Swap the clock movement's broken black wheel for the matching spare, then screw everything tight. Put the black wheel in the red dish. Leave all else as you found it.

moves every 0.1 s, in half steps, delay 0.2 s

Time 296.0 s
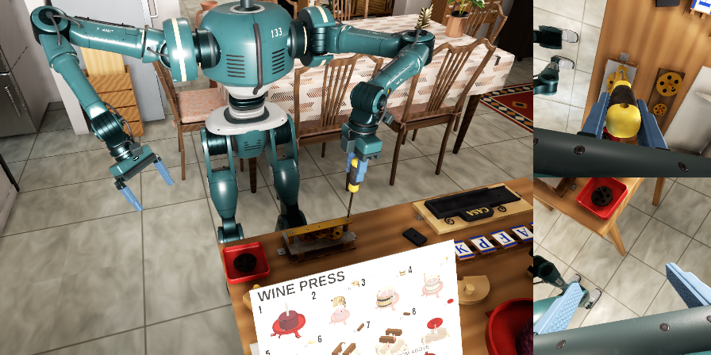C538 R423663439545586476451501413110e360568496 L555647437500600499543499410033e599585498

L500500497501384498500e497494498
L499500502498386499500
L499498502498386499500e502492504
L500498500500384500500
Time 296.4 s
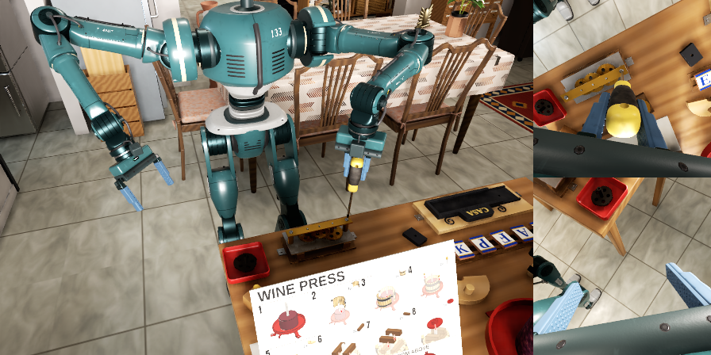C538 R423663439545586476451501413110e360569496 L555647437501600500598499481033e599584497

L500500500500384500500e497492498
L502500501500386500500
L503498500500386500500
L503498500500386500500e498494499
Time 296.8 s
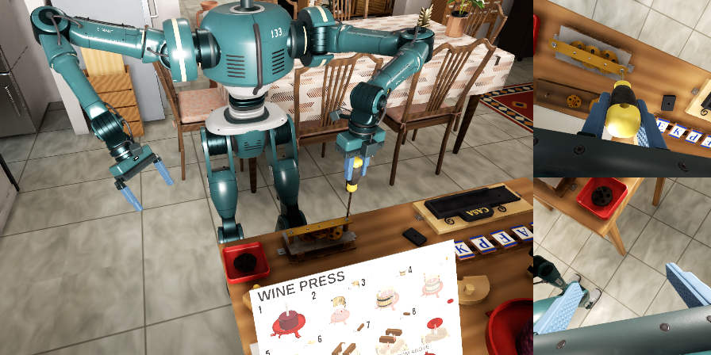C538 R423663439545586476451501413110e360569496 L555647437501600500586499552033e598584497

L499500504498386499500
L498500503498390499500
L500504500500418500500
L500506500500450500500
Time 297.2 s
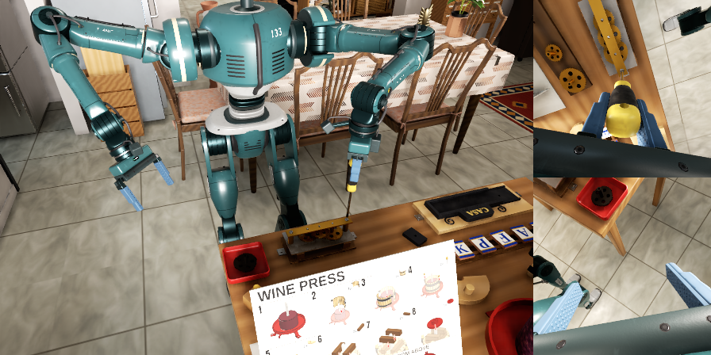C538 R423663439545586476451501413110e360568496 L555647438500600500521500598033e599582498

L500508500500476500500
L500508500500494500500e498496499
L500508500500512500500
L500506500500524500500
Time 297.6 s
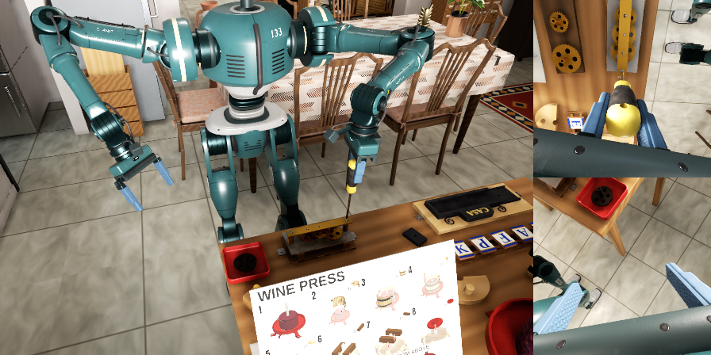C538 R423663439545586476451501413110e360569496 L555648438500600500488500599033e599583498

L500506500500520500500
hold
hold
L500506500500516500500
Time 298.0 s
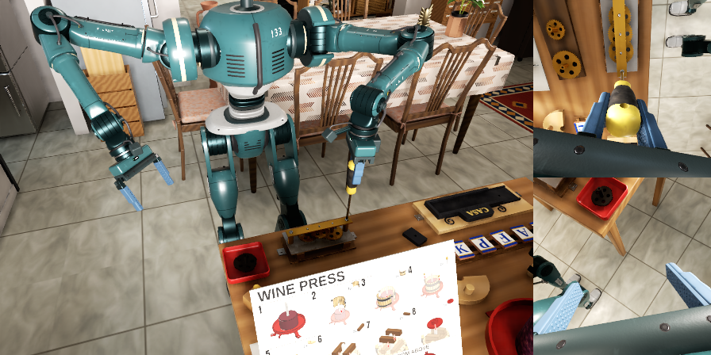C538 R423663440545586476451501413110e360568496 L555649438500600500500500600033e598583498

L500506500500536500500
L500506497502568501500
L500506497502598501500e500504500
L500506497502612501500
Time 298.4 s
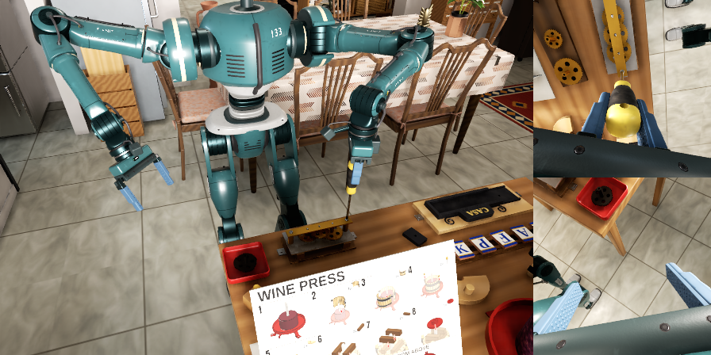C538 R423663440545586476451501413110e360569496 L555649437501600500525499597033e598584497

L500506503499618502500
L500506503499618502500e503506502
L499506502500616500500
L501506498502616501500
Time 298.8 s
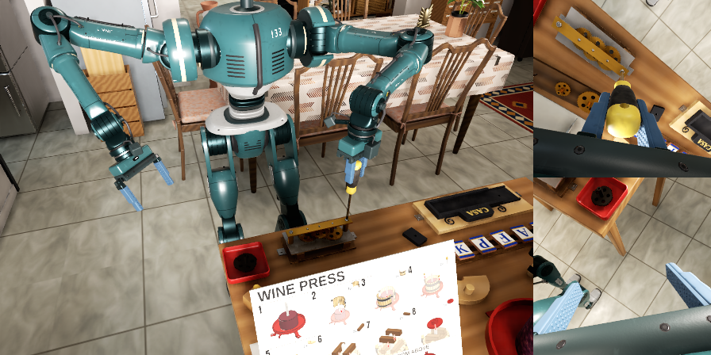C538 R423663440545586476451501413110e360569496 L555649437501600500582500557033e598584497

L501506498502616501500e502504501
L500506503500618500500
L499506504498618499500
L502506501500616500500
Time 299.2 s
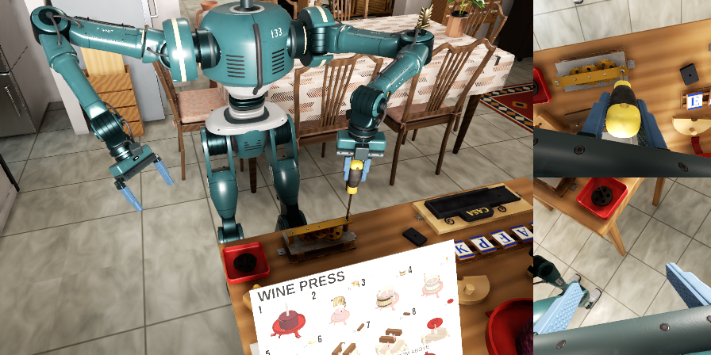C538 R423663440545586476451501413110e360569496 L555649437500600500597500478033e599585497

L501506498503616500500e500504500
L500506500501618498500
L500506503498616499500
L502506501500616500500e500500500
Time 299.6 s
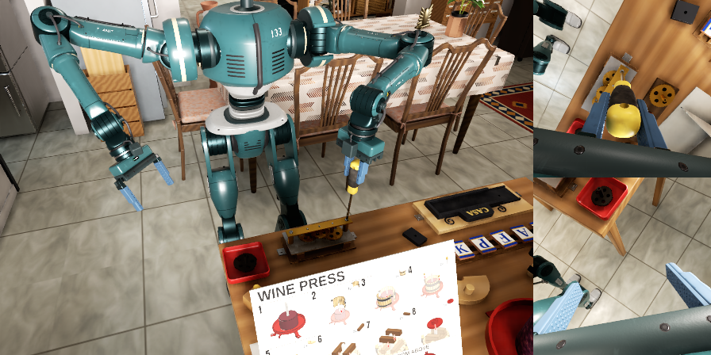C538 R423663440545586476451501413110e360569496 L555649437500600500549500413033e599586498

L503506500500616500500
L503506500500618500500
L501506498500616500500
L501506498500618500500e500500500
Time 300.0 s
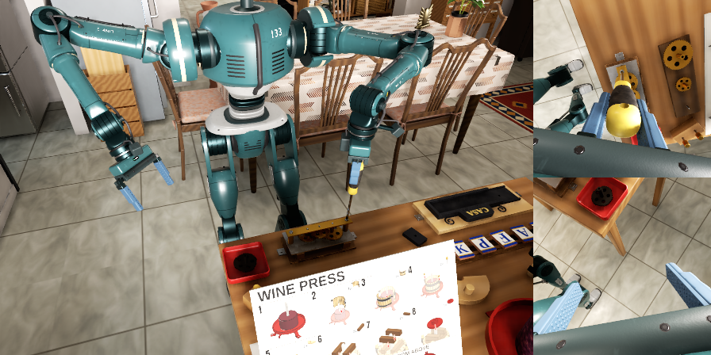C538 R423663440545586476451501413110e360569496 L555649438500600500469500405033e599586498

L500506500498616499500
L502506501497618500500
L503504500499606502500
L503496500499554502500
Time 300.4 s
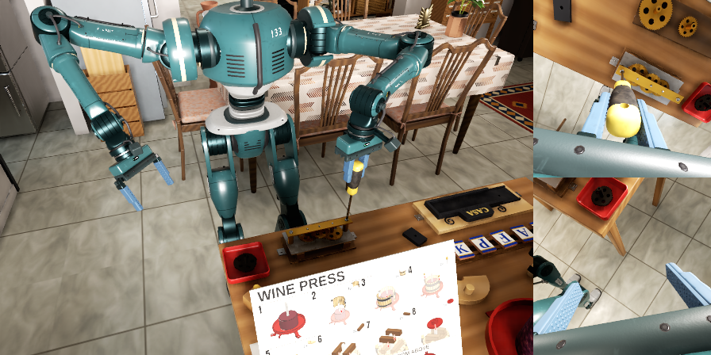C538 R423663440545586476451501413110e360568496 L555649438500600500409500459033e599587498

L500488497500494500500
L498486499498438499500e498488499
L499492502498404499500e498488499
L500498500500390500500e498492499
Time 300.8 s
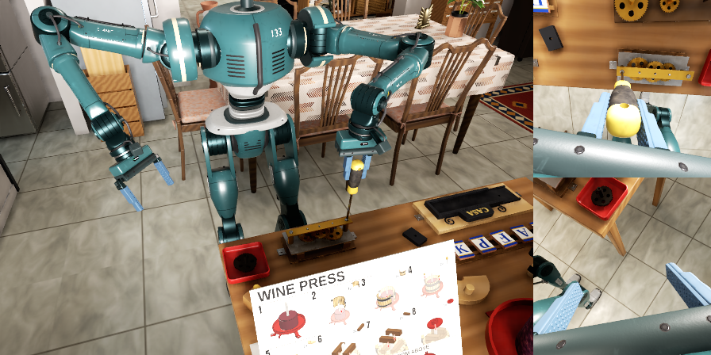C538 R423663439545586476451501413110e360569496 L555647438500600500402500482033e599588498

L500500500500386500500
L501500498500384500500
L501500498500386500500e498494499
L500500500500386500500
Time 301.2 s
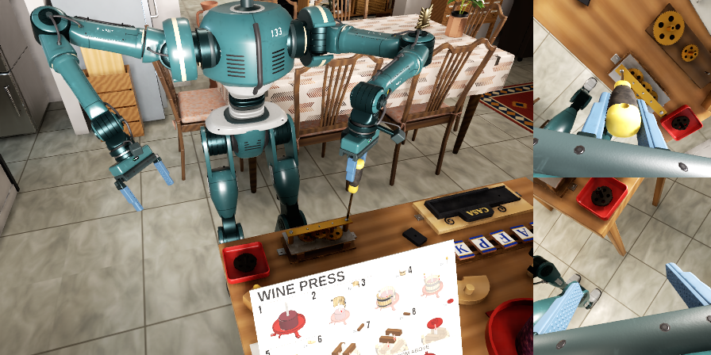C538 R423663439545586476451501413110e360568496 L555647438500600499444499417033e599586498

L497498500498386499500
L500500500500386500500e498496499
L500500500500384500500
L501498498500384500500
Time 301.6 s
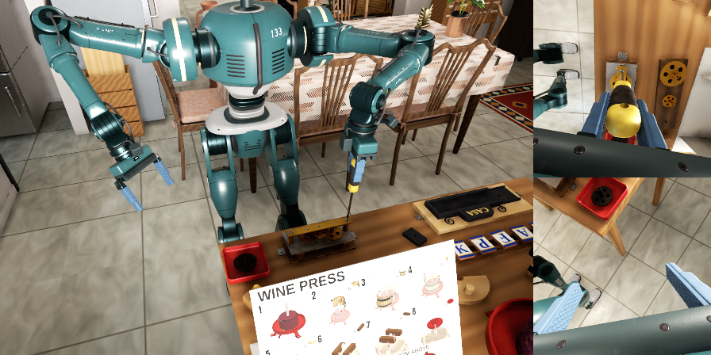C538 R423663439545586476451501413110e360568496 L555647438500600499523499403033e599585498

L500498497501384498500e497494498
L500500500500386500500
L501500498500386500500e497490498
L503500500500386500500
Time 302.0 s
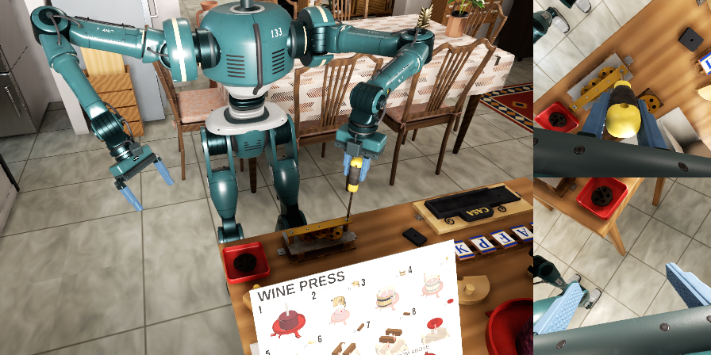C538 R423663440545586476451501413110e360569496 L555647437501600500588499452033e599584498

L503500500500386500500
L499500502498386499500
L499498502498384499500e497492498
L502498501500386500500
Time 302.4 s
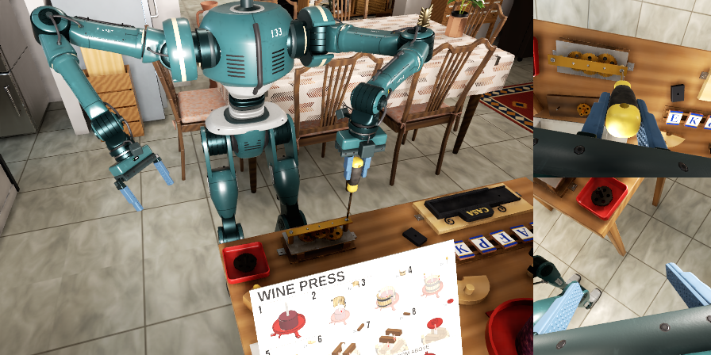C538 R423663439545586476451501413110e360568496 L555647437500600500595500532033e599583498

L500498500500384500500
L500502500500386500500e497492498
L500502500500390500500
L502502501500416500500
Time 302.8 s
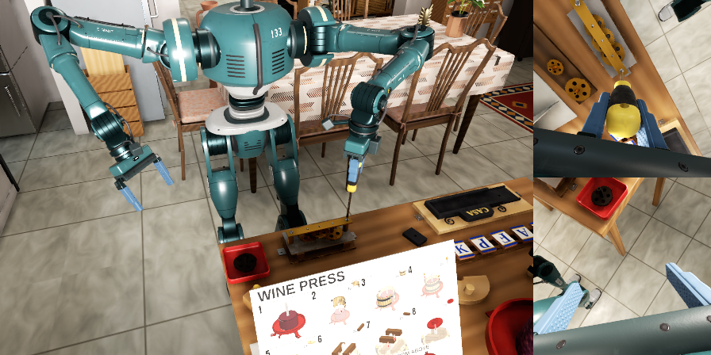C538 R423663440545586476451501413110e360569496 L555647437500600500540500592033e598582498

L502504501500450500500
L500506500500478500500
L500508500
L500508500500512500500
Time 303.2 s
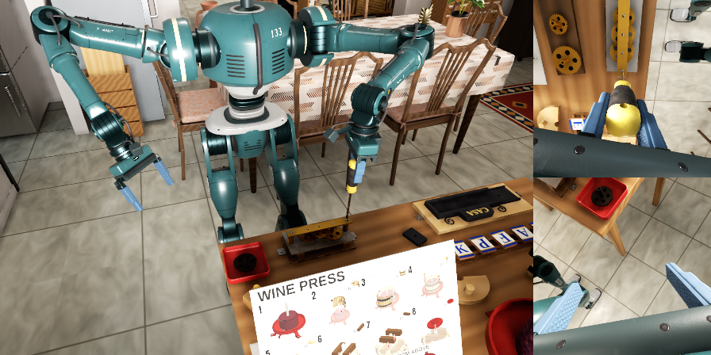C538 R423663439545586476451501413110e360568496 L555648437500600500489500599033e598582498

L500508500500524500500
L500506500500520500500
hold
hold
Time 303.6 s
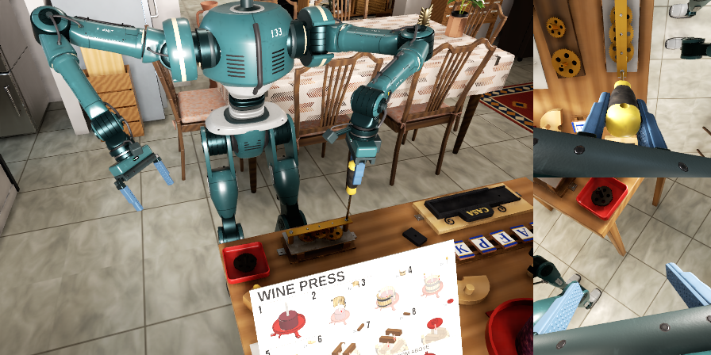C538 R423663440545586476451501413110e360568496 L555649437500600500498500600033e598582497

L500506500500516500500
L500506500500536500500e500500500
L498506499500570500500
L497506500500598500500e500502500
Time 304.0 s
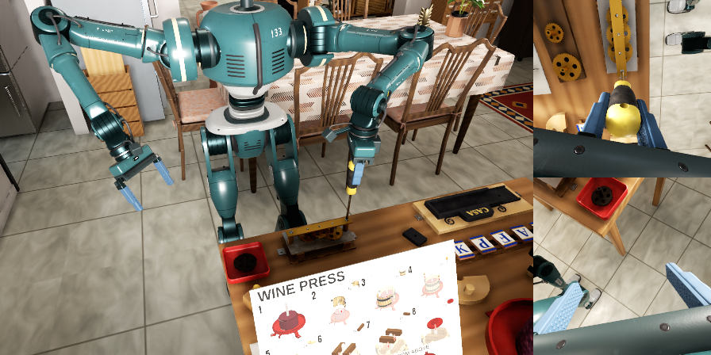C538 R423663440545586476451501413110e360569496 L555649437500600500507500600033e598583497

L497506500500612500500
L498506499502614501500
L500506500502614501500e502504501
L503506500500618503500
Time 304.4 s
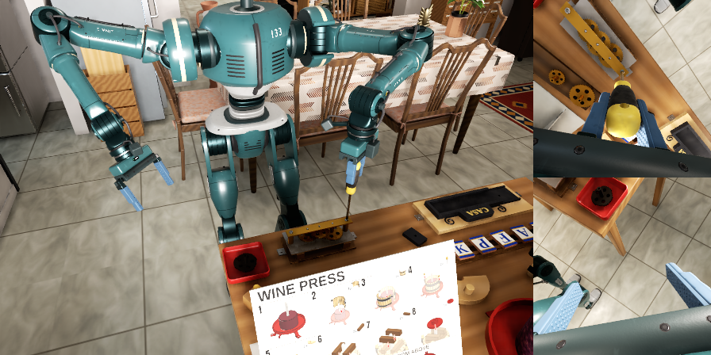C538 R423663440545586476451501413110e360569496 L555649437501600500569499573033e598583497

L500506500502618501500
L499506502500616500500e502504501
L499506502500616500500
L500506503500612500500
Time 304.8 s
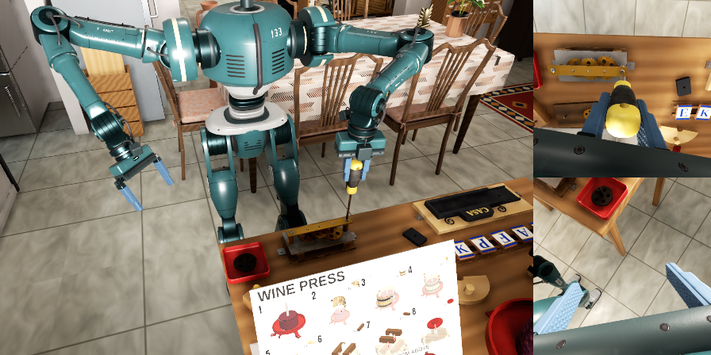C538 R423663440545586476451501413110e360569496 L555649437501600500600499499033e598584497

L500500500500490500500e500500500
hold
hold
hold
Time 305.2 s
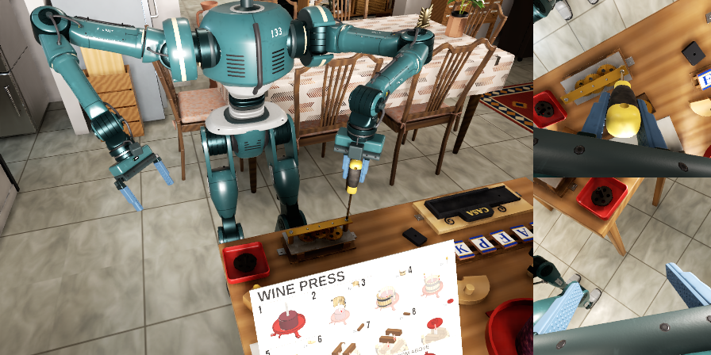C538 R423663439545586476451501413110e360568496 L555649437501600499596499472033e599584497

hold
L500502500500514500500
L500502500500530500500
L500504500500538500500
L500506500500536500500
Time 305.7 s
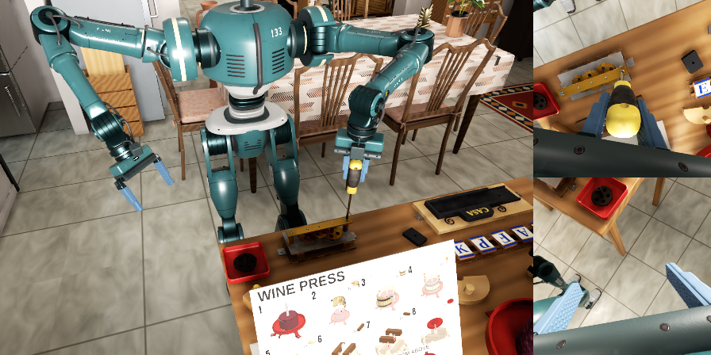C538 R423663440545586476451501413110e360568496 L555649437501600499595499468033e599584497

L500506500500524500500
hold
hold
L500500500500492500500
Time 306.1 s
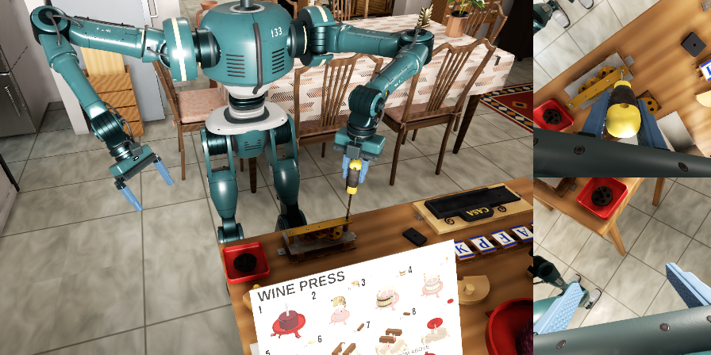C538 R423663440545586476451501413110e360568496 L555649437501600499586499448033e599585497

L500492500500484500500
L500478500500500500500
L500468500500528500500e499482502
L499476502500566500500e500486503
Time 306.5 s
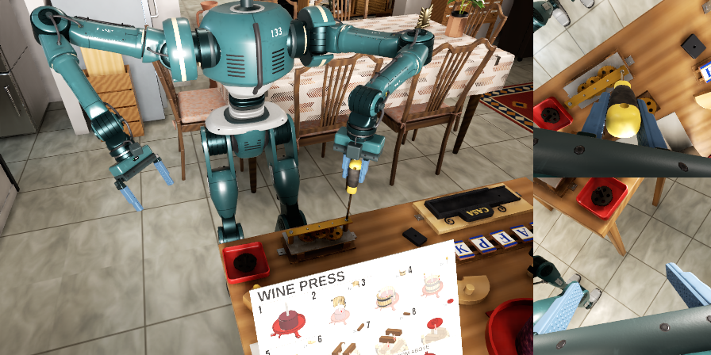C538 R423663439545586476451501413110e360568496 L555648437501600499588499453033e599584497

L500490503500598500500e500496500
L503500500502612501500e502504501
L500500497503614500500
L497500498501614498500
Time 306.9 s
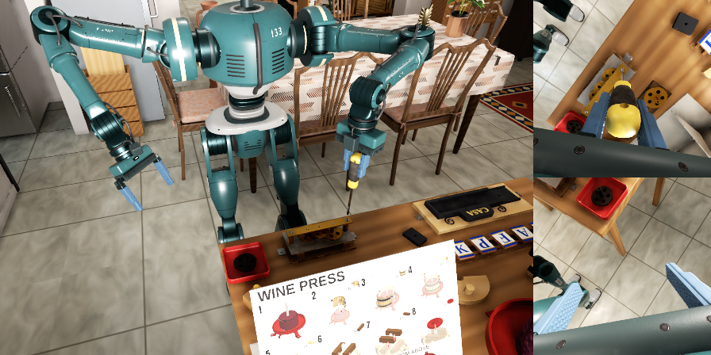C538 R423663440545586476451501413110e360568496 L555644438501600499561499420033e599582498

L501500498500614500500e500500500
L500500503500614500500
L502498501500616500500
L500500503500616500500
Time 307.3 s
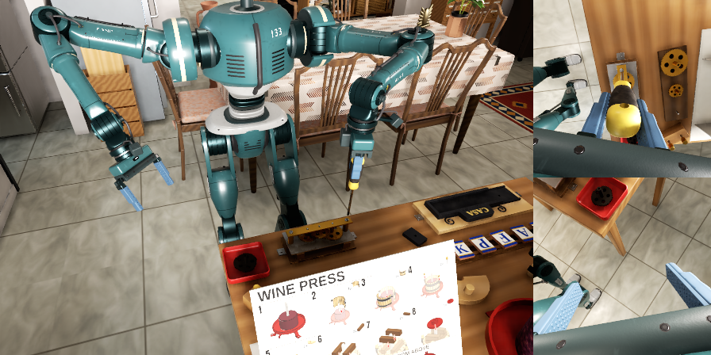C538 R423663439545586476451501413110e360568496 L555644437501600500483500402033e599584497

L501500498502616501500e500502500
L498500499501616498500
L501498498498606499500
L504494501490566497500
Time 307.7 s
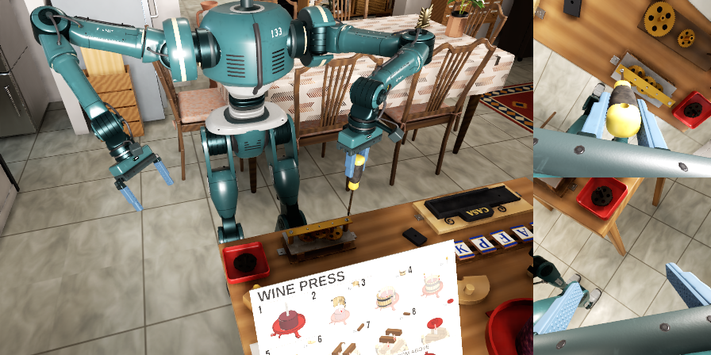C538 R423663439545586476451501413110e360569496 L555644438501600499415500447033e599585498

L510492503479524495500
L518504503470500493500
L522520504466496492500e532504544
L525530506463496493500e531512545
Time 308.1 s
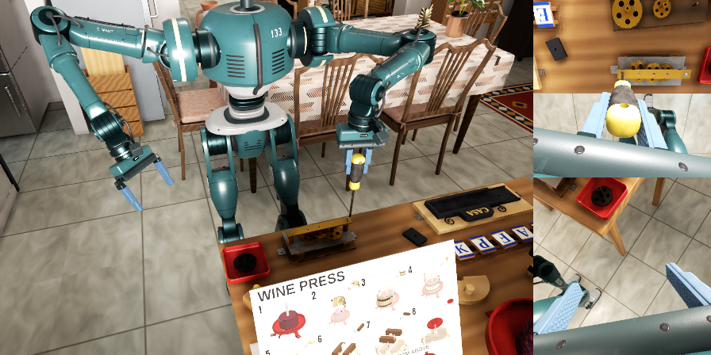C538 R423663439545586476451501413110e360569496 L556643438502600491400502494033e601585501

L525530506463496493500e530514547
L525528506465494494500
L522526504466494492500
L524528505464496491500
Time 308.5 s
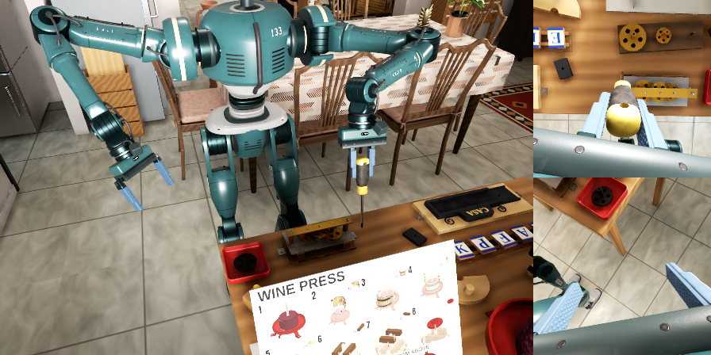C538 R423663439545586476451501413110e360568496 L561648438509594466401506490033e608587510

L525532506463496493500
L525534506463494493500
L524534508463494493500
L522538507463496493500
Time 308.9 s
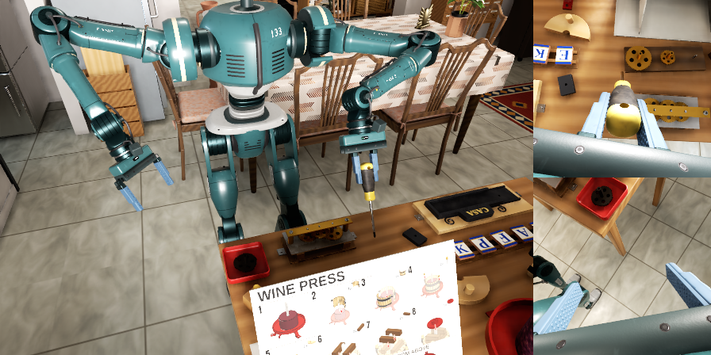C538 R423663440545586476451501413110e360568496 L566655440516579441402508484033e613595521

L526544509462498494500
L526548509461500496500
L527552510461500496500
L527554510461500496500
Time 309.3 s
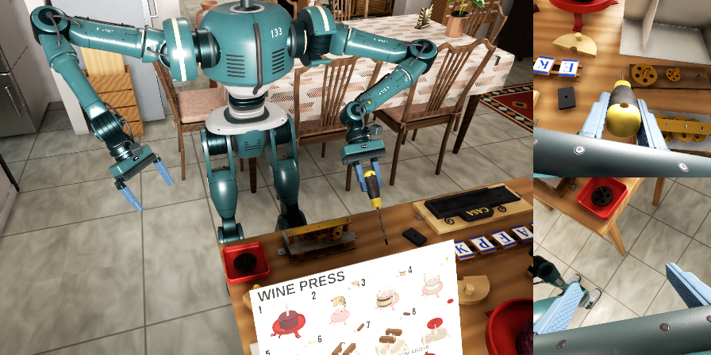C538 R423663439545586476451501413110e360568496 L571663441520563425402507480033e615602526

L529558511461502496500
L528560513461502496500
L523562512461500496500e481556499
L521562513461500496500e475558489
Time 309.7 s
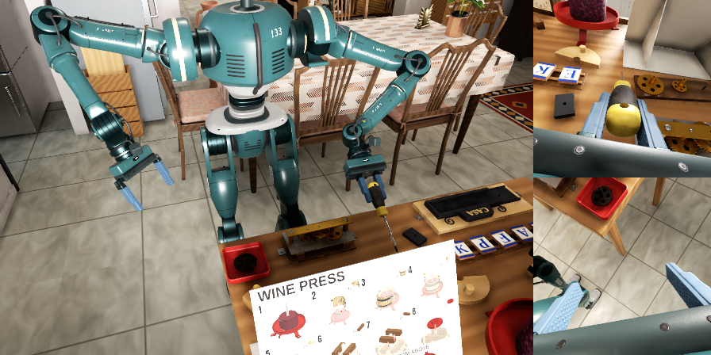C538 R423663439545586476451501413110e360568496 L577675444521540411402504479033e614613533

L519558511464500496500e471560486
L517560510472502497500e467556484
L514560505481502499500
L508554499490500500500
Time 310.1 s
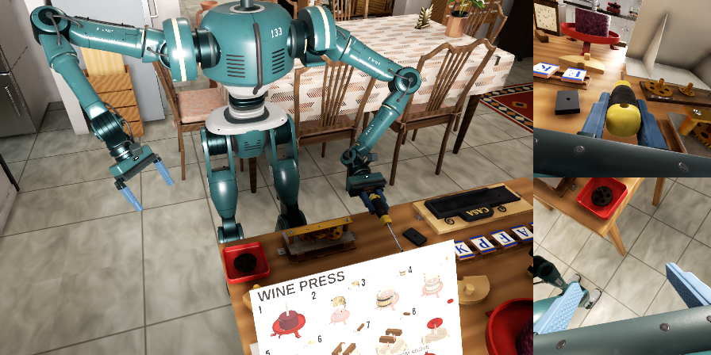C538 R423663439545586476451501413110e360568496 L582688447521514403402501479033e609625532

L502548497
L500534497
L501524498
L501512498
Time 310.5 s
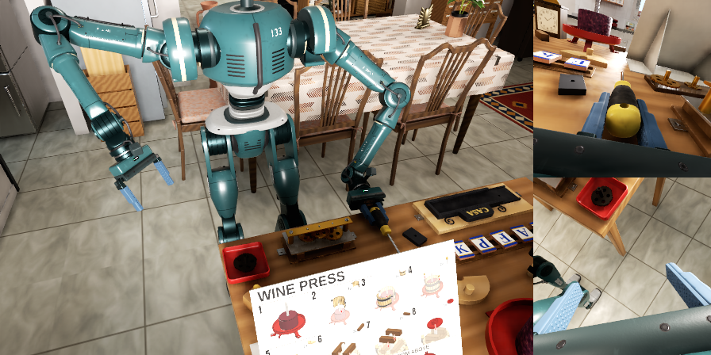C538 R423663439545586476451501413110e360568496 L583700447521505402402500479033e602635529

hold
hold
L500500500500500500500
hold
hold
